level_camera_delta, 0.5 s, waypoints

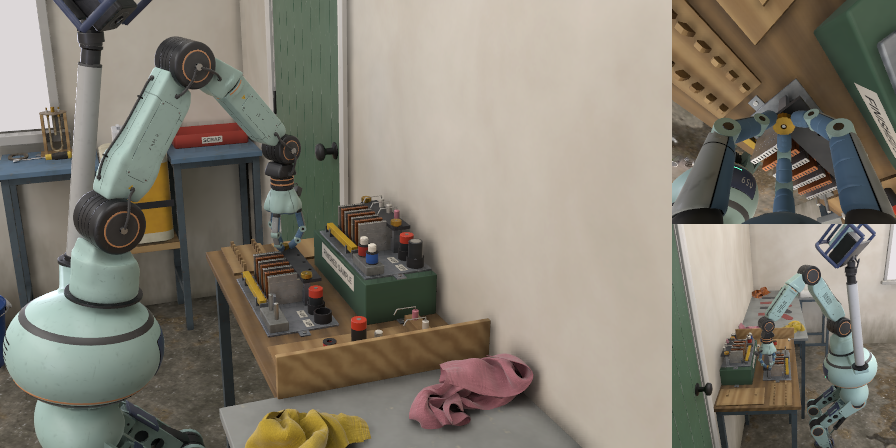R -143 697 1864, -1 100 0, 62 0 -78, 19, tips 0 -17 147, 15 9 146, -15 9 146. Base. Camera 782, 0 33 94, 100 1 0

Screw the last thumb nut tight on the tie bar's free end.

R500500500500621500485t500512495i488492493m511491494
